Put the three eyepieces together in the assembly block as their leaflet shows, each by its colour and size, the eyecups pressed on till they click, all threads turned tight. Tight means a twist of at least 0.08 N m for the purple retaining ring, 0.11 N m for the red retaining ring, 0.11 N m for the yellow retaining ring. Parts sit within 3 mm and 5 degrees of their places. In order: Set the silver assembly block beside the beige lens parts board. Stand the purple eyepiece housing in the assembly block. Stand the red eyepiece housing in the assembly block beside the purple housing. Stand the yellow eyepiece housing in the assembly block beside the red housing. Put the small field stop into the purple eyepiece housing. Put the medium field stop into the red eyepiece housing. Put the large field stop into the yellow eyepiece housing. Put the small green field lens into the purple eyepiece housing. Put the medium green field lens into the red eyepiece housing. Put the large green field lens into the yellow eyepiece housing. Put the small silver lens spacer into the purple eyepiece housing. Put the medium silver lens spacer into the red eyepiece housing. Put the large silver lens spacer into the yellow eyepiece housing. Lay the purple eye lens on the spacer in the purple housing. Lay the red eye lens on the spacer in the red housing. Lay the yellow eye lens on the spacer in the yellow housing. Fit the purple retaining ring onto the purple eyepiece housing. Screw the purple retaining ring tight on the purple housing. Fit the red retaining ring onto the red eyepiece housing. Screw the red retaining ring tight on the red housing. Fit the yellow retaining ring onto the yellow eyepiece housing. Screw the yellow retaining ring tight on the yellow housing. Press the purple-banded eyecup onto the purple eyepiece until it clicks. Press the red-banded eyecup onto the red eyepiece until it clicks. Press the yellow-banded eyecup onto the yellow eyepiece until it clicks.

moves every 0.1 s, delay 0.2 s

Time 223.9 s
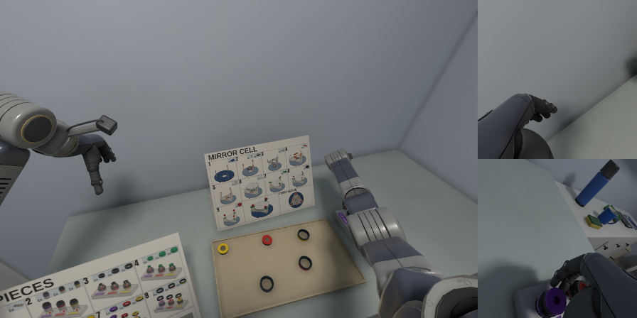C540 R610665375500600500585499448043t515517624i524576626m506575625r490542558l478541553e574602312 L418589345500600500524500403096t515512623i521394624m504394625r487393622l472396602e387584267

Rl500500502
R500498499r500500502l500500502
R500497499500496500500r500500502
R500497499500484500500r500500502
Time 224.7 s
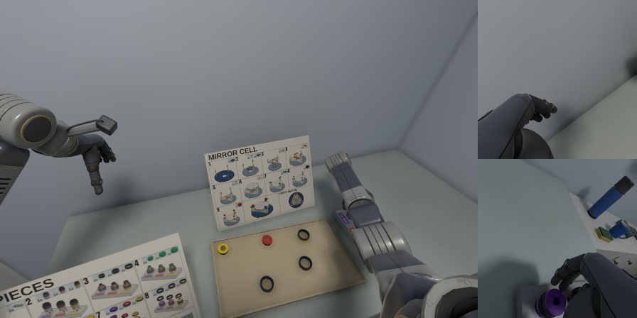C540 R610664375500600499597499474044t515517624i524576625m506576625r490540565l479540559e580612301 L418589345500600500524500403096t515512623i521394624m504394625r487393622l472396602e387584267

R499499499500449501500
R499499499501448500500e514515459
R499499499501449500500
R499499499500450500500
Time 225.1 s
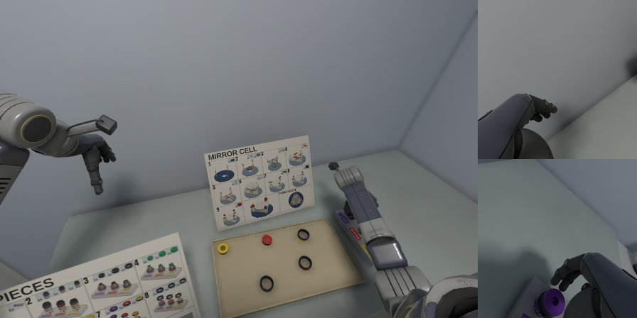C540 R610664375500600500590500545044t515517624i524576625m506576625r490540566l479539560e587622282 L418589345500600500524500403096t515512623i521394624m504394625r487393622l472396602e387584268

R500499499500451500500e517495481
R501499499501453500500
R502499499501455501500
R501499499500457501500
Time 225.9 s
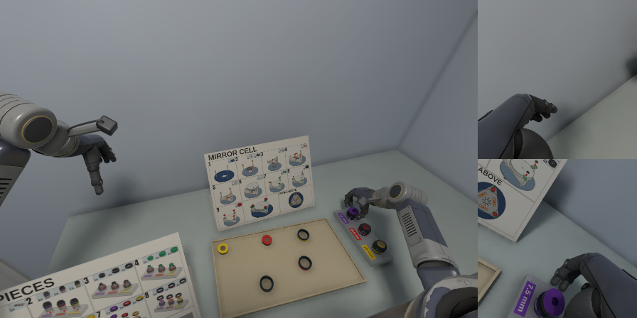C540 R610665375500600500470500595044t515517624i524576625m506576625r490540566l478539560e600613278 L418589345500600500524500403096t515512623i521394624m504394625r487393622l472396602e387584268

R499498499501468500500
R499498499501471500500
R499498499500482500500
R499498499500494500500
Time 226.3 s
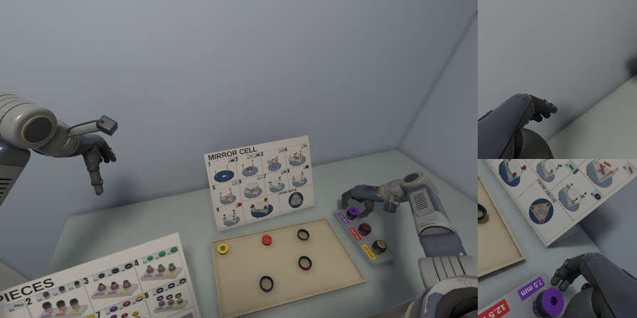C540 R610665375500600500425500566044t515517624i524576625m506576625r490540566l478539560e600601294 L418589345500600500524500403096t515512623i521394624m504394625r487393622l472396602e387584267

hold
hold
hold
Rt500503500i500497500m500497500
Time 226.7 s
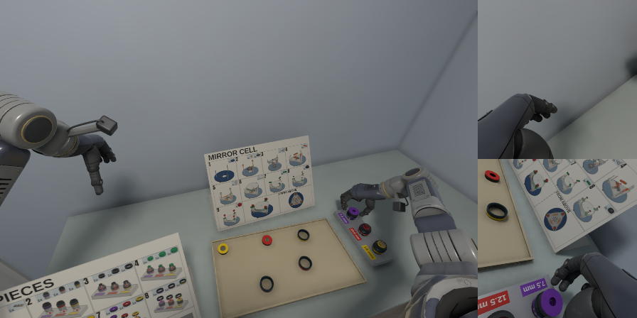C540 R610664375499600500418499558044t515517624i524576625m506576625r490540566l478539560e599599297 L418589345500600500524500403096t515512623i521394624m504394625r487393622l472396602e387584267

R499499498t500505500i500496500m500495500
Ri500496500
Rt500504500i500496500m500495500
Rt500504500i500496500m500495500
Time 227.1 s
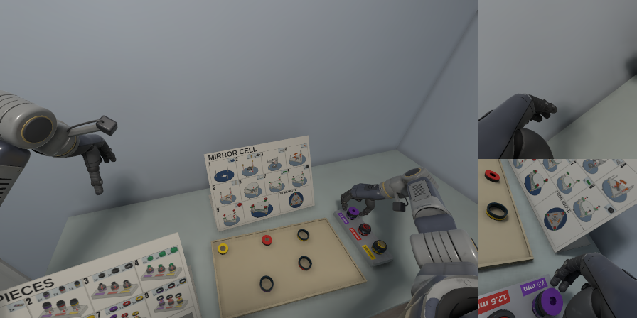C540 R610664375499600500419499558037t515520624i524573625m506573625r490540566l478539560e599599297 L418589345500600500524500403096t515512623i521394624m504394625r487393622l472396602e387584267

Ri500496500m500495500
Rt500499500i500501500m500495500
Rt500505499i499499500m500498499l500500499
Rt501513497i499496499m500496498r500500497l501500497
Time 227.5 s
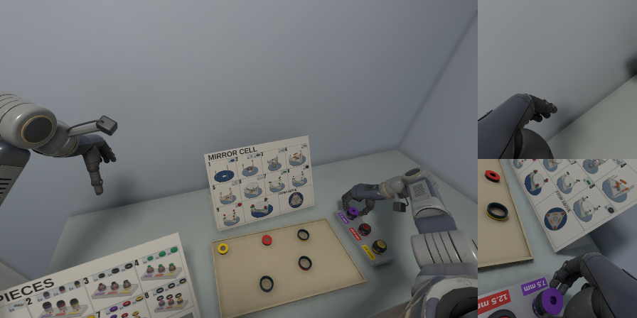C540 R610664375499600500419499558032t515522624i524570625m506568626r490540566l478539560e599599297 L418589345500600500524500403096t515512623i521394624m504394625r487393622l472396602e387584267

Rt501514497i499495499
Rt501510498i500496499r500500497l501501497
R499500499t501510498i500495499m500495498r500500497l501501497
R499502499500501500500t501511498
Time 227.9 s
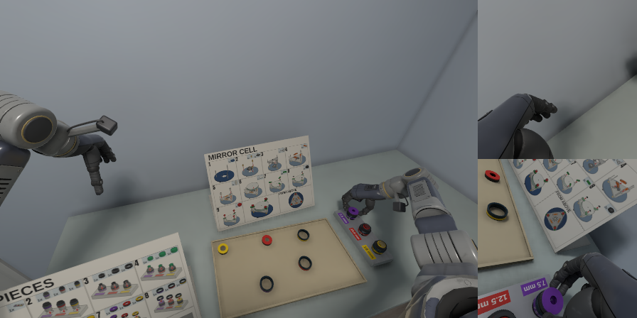C540 R610664375499600500419499558030t515524624i523570625m506568625r490540563l479539557e599599297 L418589345500600500524500403096t515512623i521394624m504394625r487393622l472396602e387584267

R499502498500510499500i499495499r500500497l500500498
R499501498500522499500t501513497i499494499m500495498r500500497l500500498
R499501498500528500500t501515497m500494498l500500498e506526464
R499501498500532500500t502516496i499493498r500501497l500501498
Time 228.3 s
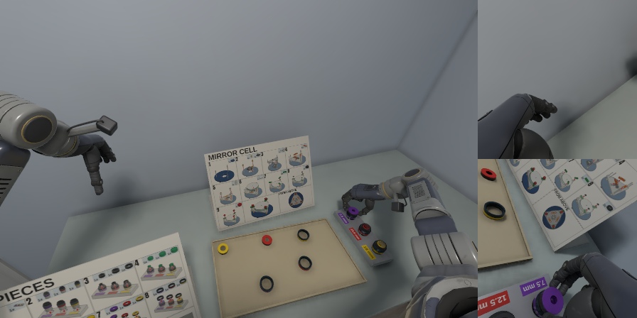C540 R611665375500600500425500566030t515523624i524569625m506567625r490540560l479540554e600605290 L418589345500600500524500403096t515512623i521394624m504394625r487393622l472396602e387584267

R498501498500539500500l500501498
R498501499500545500500e485530471
R498501499501545500500i499494499r500501499l500501499
R498501499501544500500
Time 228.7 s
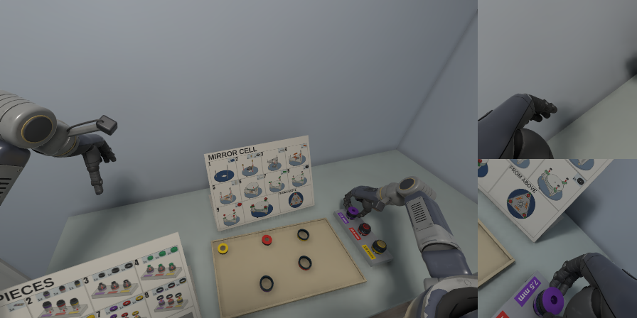C540 R610665375500600499469501595029t514524624i524569625m506568624r490541557l479541552e599616276 L418589345500600500524500403096t515512623i521394624m504394625r487393622l472396602e387584268

R498501499500545500500
R498500500500546500500i499493499m500493498r499502499
R498501500500548500500
R498501500500550500500
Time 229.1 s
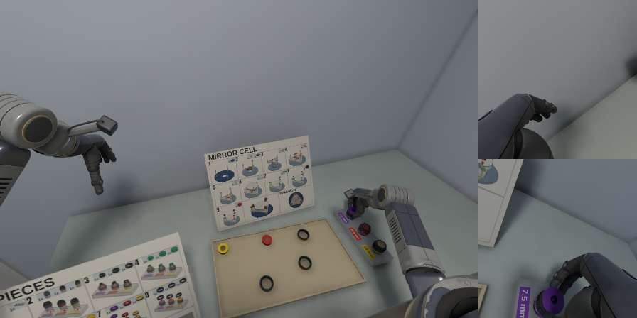C540 R611665375500600500536500593029t514524624i524569625m506568625r490541557l478541551e591623274 L418589345500600500524500403096t515512623i521394624m504394625r487393622l472396602e387584268

R499501500500552499500e487494533
R499501500500553499500
R499500500500553499500t504515496
R499500500500552499500
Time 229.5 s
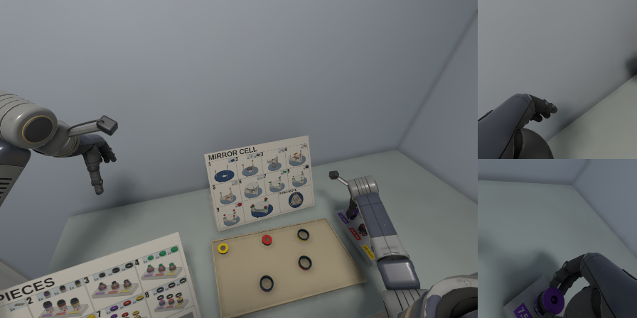C540 R611665375500600500590500544029t514524624i524569625m506568625r490543556l478541551e584622287 L418589345500600500524500403096t515512623i521394624m504394625r487393622l472396602e387584268

R500500500500545500500
R500500500500537500500
R500500500500533500500
R500500500500524500500t505516496
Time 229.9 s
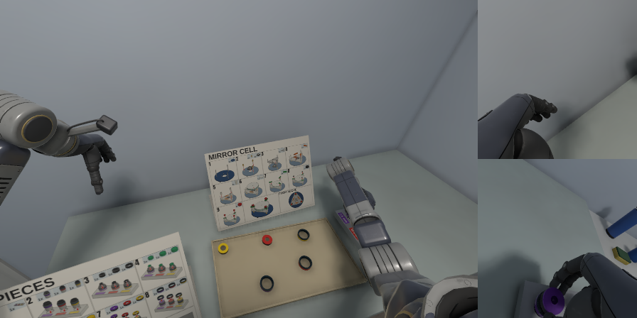C540 R611665375500600500597500474029t514524624i524569625m506568625r490543556l478541551e577611305 L418589345500600500524500403096t515512623i521394624m504394625r487393622l472396602e388584268

R499500500500511500500
hold
hold
Rt504515497i499493498
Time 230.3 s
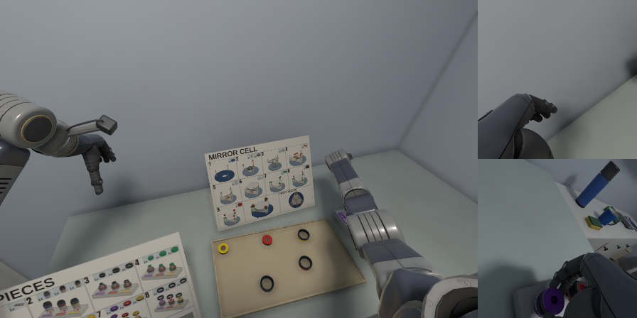C540 R610665375501600499586499448029t515524624i524569625m506568625r490543556l478541551e574603312 L418589345500600500524500403096t515512623i521394624m504394625r487393622l472396602e388584268

Rt502507499i499497499m500497499
Rt499500500i500501500m500501500
R500499500t500498500i500501500m500502500
Rt500497500i500503500m500503500
Rt501496500i500503500m500503500
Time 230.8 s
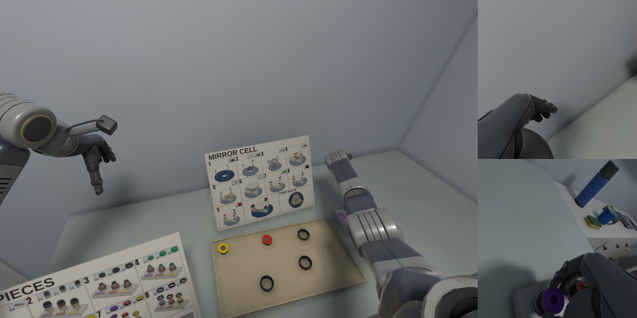C540 R610665375501600499586499448032t514523624i524571625m506569625r490543556l478541551e574603312 L418589345500600500524500403096t515512623i521394624m504394625r487393622l472396602e387584268

Ri500503500m500503500
Rt500498500i500502500
R500499498
R500498498
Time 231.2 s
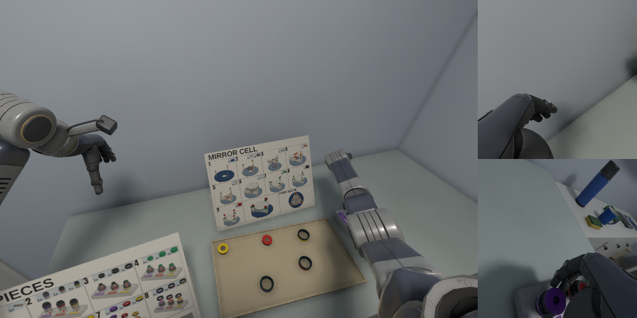C540 R610665375500600500586499448039t515519624i524574625m506573625r490543556l478541551e574603312 L418589345500600500524500403096t515512623i521394624m504394625r487393622l472396602e387584267

Ri500501500m500501500r500498504l500499502
R500497499500492500500t500499500m500502500r500499504l501498505
R500498499500479500500r500498507l500499504e513522477
R500499497500470500500
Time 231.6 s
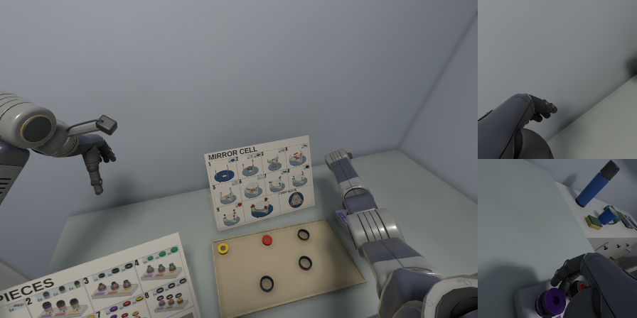C540 R610664375500600500586499450040t515519624i524575625m506574625r490542558l478541552e574605311 L418589345500600500524500403096t515512623i521394624m504394625r487393622l472396602e387584267

R500500497500465500500r500500503l500500502
R500500498500457501500r500500502
R499499499500450501500r500500502e516524455
R498499499501448500500l501500502
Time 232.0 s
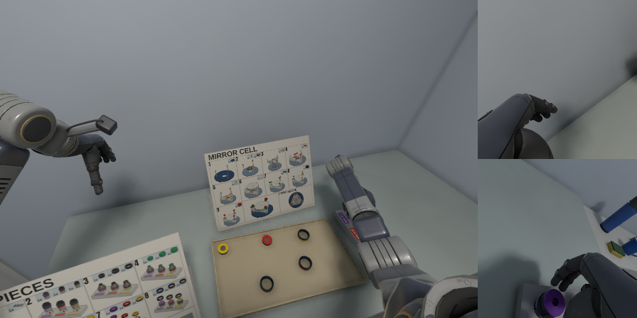C540 R611664375501600500600499496042t515518624i524575625m506576625r490541563l478540556e582618294 L418589345500600500524500403096t515512623i521394624m504394625r487393622l472396602e387584267

R499499499501448500500r500500502
R500499499500449500500e513507469
R500499500500451500500l500500501
R500499500500453501500
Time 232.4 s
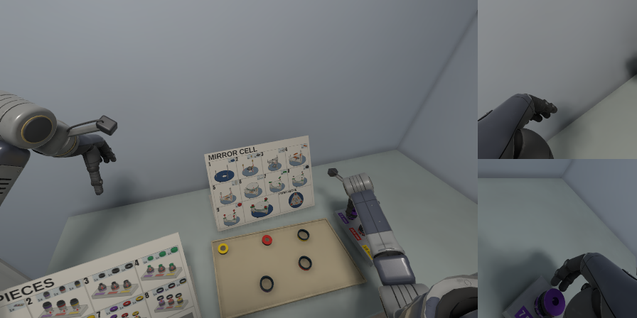C540 R610664375500600500574500567042t515518624i524575625m506576625r490541566l479540558e588624277 L418589345500600500524500403096t515512623i521394624m504394625r487393622l472396602e387584268

R500499499501454501500l500499501
R501499499501455501500e521483501
R501499499500456501500
R502499499500456500500
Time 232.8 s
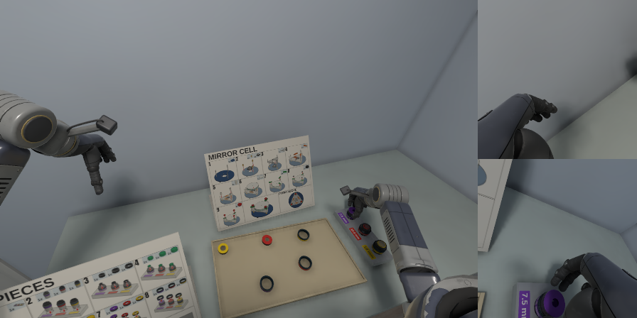C540 R610664375500600500512500599042t515518624i524575625m506576625r490541566l478539559e595620273 L418589345500600500524500403096t515512623i521394624m504394625r487393622l472396602e387584268

R501499500500455501500
R500498500500460501500
R499497500501466500500
R499498499501470500500
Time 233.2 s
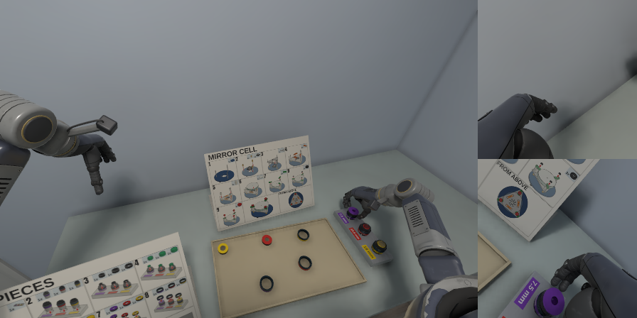C540 R610665375500600499448501585042t515518624i524575625m506576625r490541566l478539560e600609285 L418589345500600500524500403096t515512623i521394624m504394625r487393622l472396602e387584268

R499498498501476500500
R499498498500487500500
hold
hold
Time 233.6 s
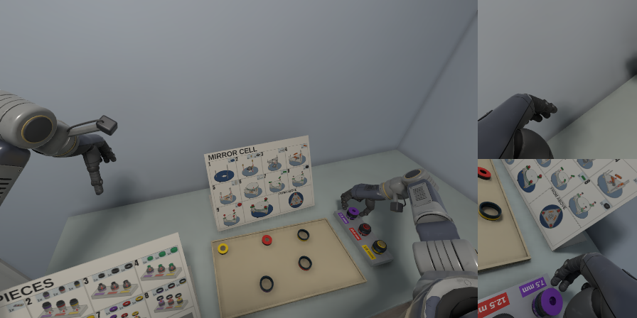C540 R610664375499600500419499559042t515518624i524575625m506576625r490541566l478539560e599599297 L418589345500600500524500403096t515512623i521394624m504394625r487393622l472396602e387584267

hold
hold
Rt500501500i500498500m500498500
Rt500504500i500496500m500496500
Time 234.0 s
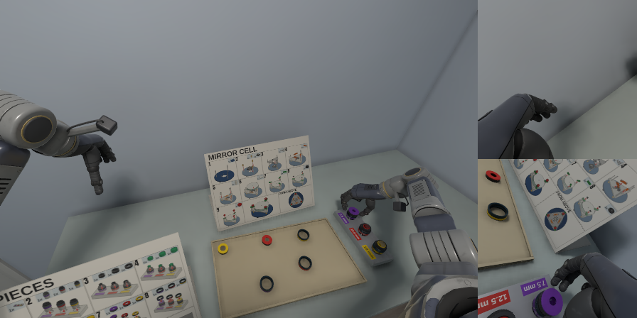C540 R610664375499600500418500558042t515518624i524575625m506576625r490541566l478539560e598599297 L418589345500600500524500403096t515512623i521394624m504394625r487393622l472396602e387584267

Ri500496500m500496500
Ri500496500m500496500
Rt500503500i500496500m500496500
Rt500499500i500496500m500496500
Rt500498500i500501500m500496500
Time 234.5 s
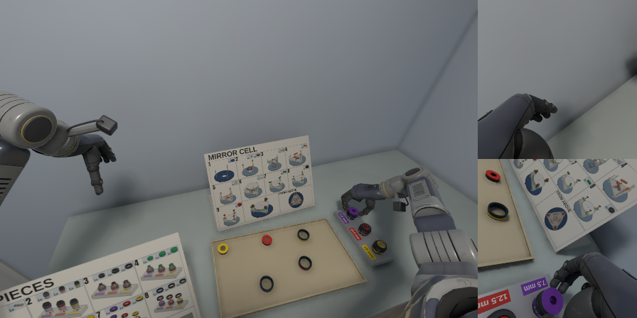C540 R610664375500600500418500558034t515521624i524571625m506571625r490541566l478539560e598599297 L418589345500600500524500403096t515512623i521394624m504394625r487393622l472396602e387584267

Ri500501500m500496500
Rm500498500
Rt500505500i500497500r500500499
Rt501509499i500495499m500498499r500500497l501501497
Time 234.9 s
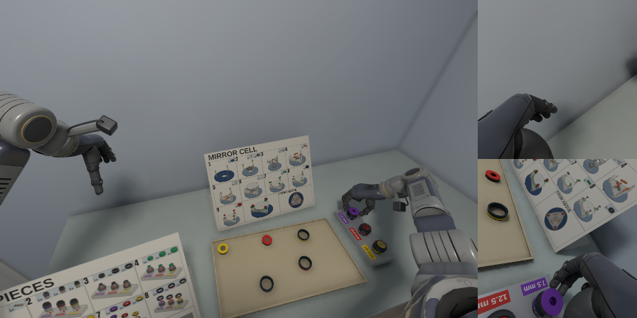C540 R610664375500600500418500558034t515519624i524571625m506567625r490541566l478539560e599599297 L418589345500600500524500403096t515512623i521394624m504394625r487393622l472396602e387584267

hold
Rt501508499i499496499m500496498r500500497
R499500499t501509498i499495499m500495498r500500497l501501498
R499501499t501510498l501500498
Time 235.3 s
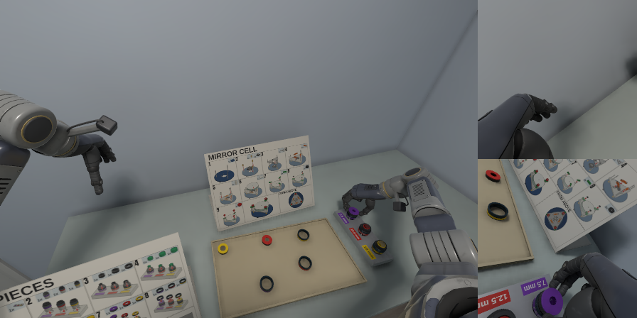C540 R610664375500600500418500558031t515522624i524569625m506567625r490541563l479540557e598599297 L418589345500600500524500403096t515512623i521394624m504394625r487393622l472396602e387584267

R499501498500509500500t501511498i499493499m500494499r500500497l500500498
R499501498500521500500t501513498r500500497l500500498
R499501498500527500500t501515497i499492498m500493498l500500498e505527464
R499501498500530500500t501516496i499491498m500492497r500501497l500501498
